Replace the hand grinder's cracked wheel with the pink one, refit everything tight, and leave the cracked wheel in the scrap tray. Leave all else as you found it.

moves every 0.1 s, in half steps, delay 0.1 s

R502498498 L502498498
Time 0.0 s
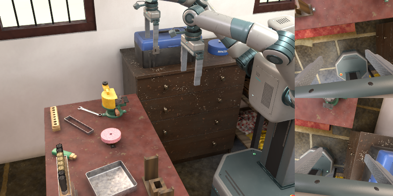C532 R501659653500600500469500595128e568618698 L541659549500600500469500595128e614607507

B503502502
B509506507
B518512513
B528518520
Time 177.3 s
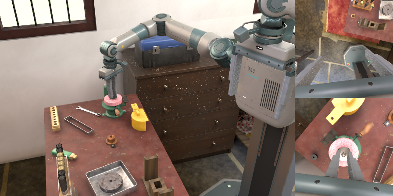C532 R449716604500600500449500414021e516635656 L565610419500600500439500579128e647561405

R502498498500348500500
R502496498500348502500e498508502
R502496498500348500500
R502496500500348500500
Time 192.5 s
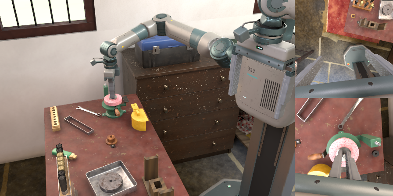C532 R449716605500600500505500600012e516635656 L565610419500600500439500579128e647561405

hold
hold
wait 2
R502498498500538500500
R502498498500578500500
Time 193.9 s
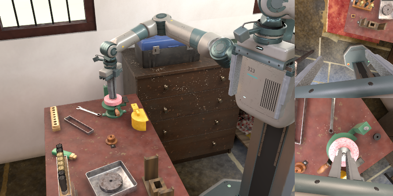C532 R449716605500600500551500586012e516635656 L565610419500600500439500579128e647561405

R502496498500494500515
R502494498
R502492498
R502488500
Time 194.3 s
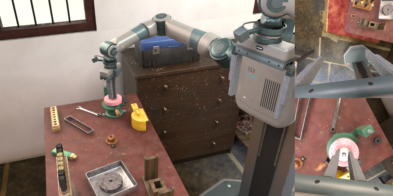C532 R449716604500600500545500589027e516635656 L565610419500600500439500579128e647561405

R502472500500502502500
R500454502500510502504
R488446503500538502500
R471450503500570500500
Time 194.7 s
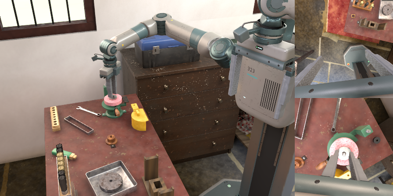C532 R449713605500600500546500589031e516634656 L565610419500600500439500579128e647561405

R461472503500596500500
R455492505500610500500
R453510506500614500500
R453518504500616500500
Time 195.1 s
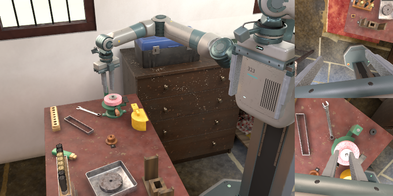C532 R443708605500600500579500561031e513637654 L565610418500600500439500579128e647561405

R453522506500616500500
R453522504500618502500
R453522504500618502500
R453524506500618502500
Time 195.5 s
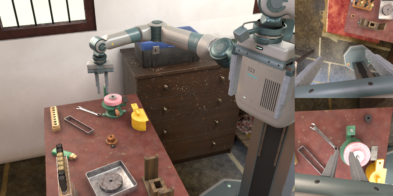C532 R435711606500600500600500502031e509643650 L565610419500600500439500579128e647561405

R453524506500618500500
R451524506500616500500
R451522504500616500500e469530460
R453522504502616502500e467532458
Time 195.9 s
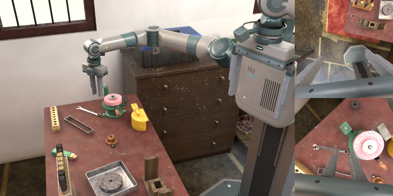C532 R427715607500600499581499442031e504649645 L565610419500600500439500579128e647561405

R453522504502618502500e469526458
R453524504502618502500e467532454
R453526506500618502500
R453534504500616500500
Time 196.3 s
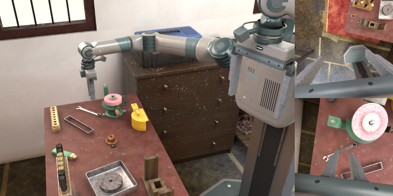C532 R419719608500600500530500405031e499653638 L565610419500600500439500579128e647561405

R453550504500612500500
R457566505502604500500
R469572504502576502500
R484566502502546502500
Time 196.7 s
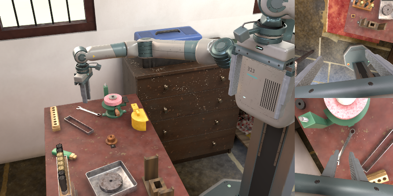C532 R412727609500600499470500405031e494659630 L565610419500600500439500579128e647561405

R496546502502522502500
hold
hold
R502500500
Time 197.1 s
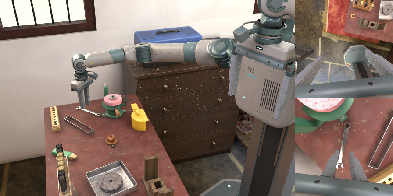C532 R409736609500600500451500413031e493662627 L565610419500600500439500579128e647561405

hold
hold
R503516506500502500500
R503534510498506500500
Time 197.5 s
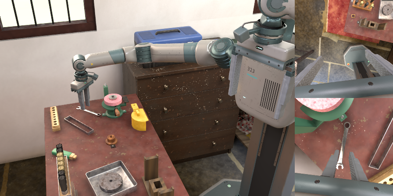C532 R409736609500600500451500413031e493663626 L565610419500600500439500579128e647561405

R505542511
R503536506
R504522502
hold
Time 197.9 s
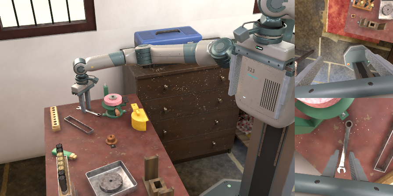C532 R409742611500600499448500414031e493665626 L565610419500600500439500579128e647561405

hold
hold
R504498500500500500469
hold
hold
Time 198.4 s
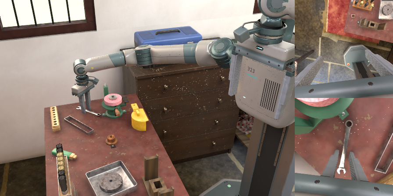C532 R409743611500600499448500414029e493665625 L565610419500600500439500579128e647561405

R502498498
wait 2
R502478498
R502452498
R502414500
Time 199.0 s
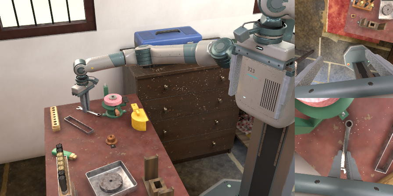C532 R409743611500600499448500414013e493665625 L565610419500600500439500579128e647561405

R504384500
R516368500500502500500
R531366494
R560386485500504500500
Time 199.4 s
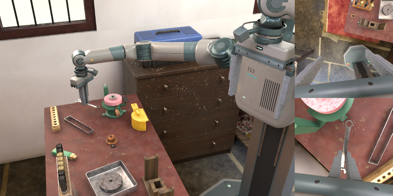C532 R410728611500600500448499414013e493659629 L565610419500600500439500579128e647561405

R589410477500506500500
R615436470500508500500
R631454464498510498500
R638464460498510498500
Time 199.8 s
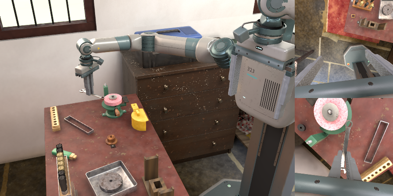C532 R420713608499600500446499416013e500651640 L565610419500600500439500579128e647561405

R640470459498510496500
R642472459498510496500
R642474461498510496500
R640478461498510498500
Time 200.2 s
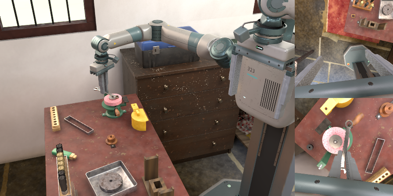C532 R441707601499600500441500419013e511640652 L565610419500600500439500579128e647561405

R634492462498508498500
R602524470498506498500
R567556482498504498500
R533564492
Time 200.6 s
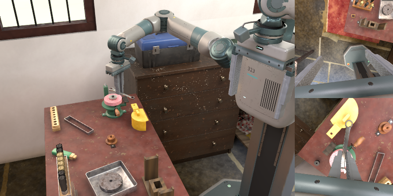C532 R461706595499600500438499422013e519630658 L565610419500600500439500579128e647561405

R515552496
R506530497
hold
R504502498
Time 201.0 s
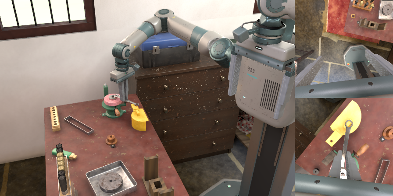C532 R465715594500600500437500422013e519630658 L565610419500600500439500579128e647561405

hold
hold
hold
R500498502500502500500
R496498502
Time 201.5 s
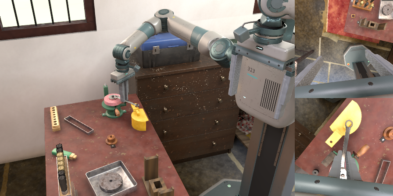C532 R465716594500600500437500422013e519630658 L565610419500600500439500579128e647561405

R492498503500504500500
R488498503
R487496505
R487496505
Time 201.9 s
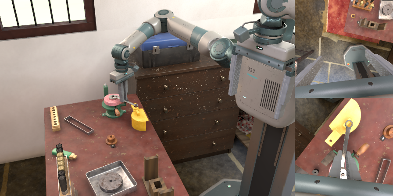C532 R463716595500600500436500423013e518630657 L565610419500600500439500579128e647561405

R487496506
R489496507
R487498506
hold
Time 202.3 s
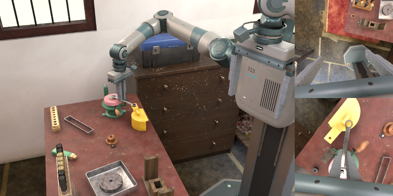C532 R461716595500600500436500424013e518631657 L565610419500600500439500579128e647561405

hold
hold
hold
R496496500500506502500
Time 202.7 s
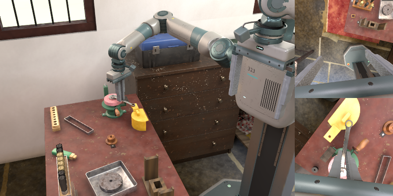C532 R460716596500600500435500424013e517632657 L565610418500600500439500579128e647561405

R495496495500514502500
R493496495500518502500
R493498493500520502500
R493498493500520502500
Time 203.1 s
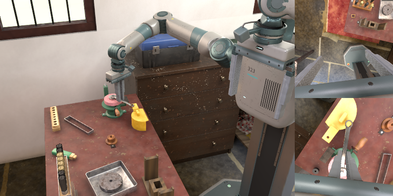C532 R459716595500600499430500428013e517632656 L565610419500600500439500579128e647561405

R493496493500520502500
R493496495500518502500
hold
hold
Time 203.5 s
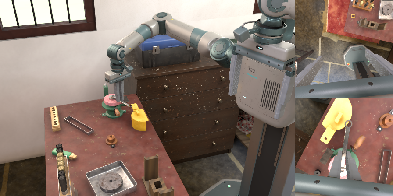C532 R459716594500600500425500434013e516633656 L565610419500600500439500579128e647561405

hold
hold
R493496495500518502500
R487496490500530502500
R483496488500540502500
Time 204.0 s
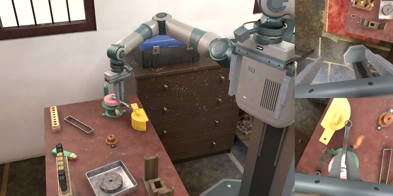C532 R458716594500600500422500437013e516634656 L565610419500600500439500579128e647561405

R481496488500542502500
R483496490500536502500
R485496492500530502500
R487496494500526502500
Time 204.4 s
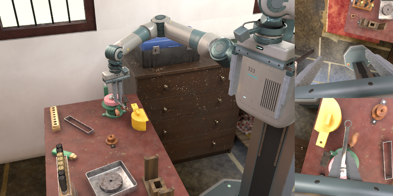C532 R457716593501600500413501451013e514636654 L565610419500600500439500579128e647561405

R489496495500522502500
hold
hold
hold
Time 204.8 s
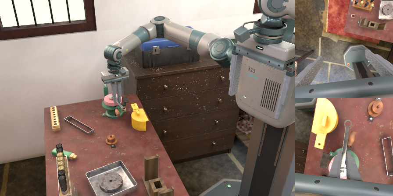C532 R456716592501600500409501458013e513638653 L565610419500600500439500579128e647561405

hold
R492496497498510504500
R490496497500512504500
R490496497500514504500
R490496497500516504500
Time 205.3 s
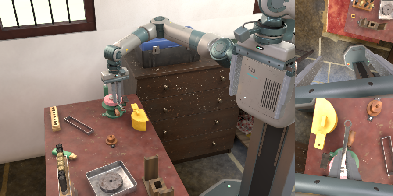C532 R455716592501600500409501459013e513638653 L565610419500600500439500579128e647561405

hold
hold
R490496497498512504500
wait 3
R496496500498496504500
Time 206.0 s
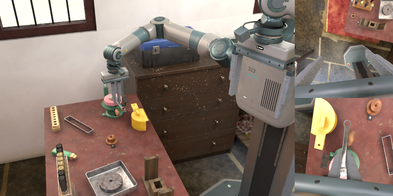C532 R455716592501600501408501461013e512638653 L565610419500600500439500579128e647561405

R502496502498484504500
R506496499498484504500
R511496493
R518496486500492502500
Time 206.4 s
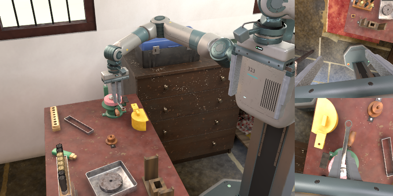C532 R456716592500600500410500456013e513637654 L565610418500600500439500579128e647561405

R523494479
R523492475
R521486478
R512466485
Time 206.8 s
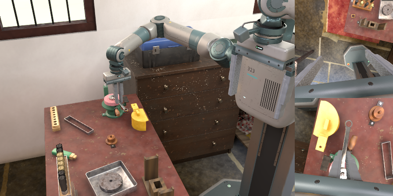C532 R458716589500600500411500454013e513637654 L565610418500600500439500579128e647561405

R500448498500496500500
R466442516500488500500
R428452531500476500500
R396476546500468500500
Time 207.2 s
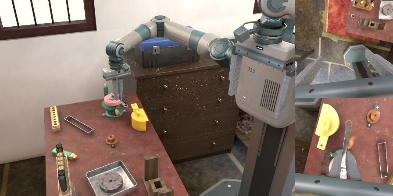C532 R457709589500600500413500451013e513637654 L565610419500600500439500579128e647561405

R377498553500462500500
R370514559502460502500
R366522558502458502500e449558441
R366524560502458504500
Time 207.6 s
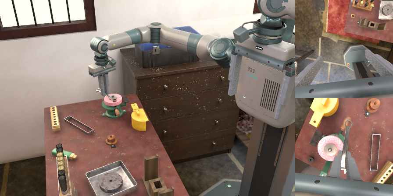C532 R437708598501600499425500434013e507644648 L565610419500600500439500579128e647561405

R368530558502458504500
R381552554502462502500
R398578546502466502500
R427608533504476502500
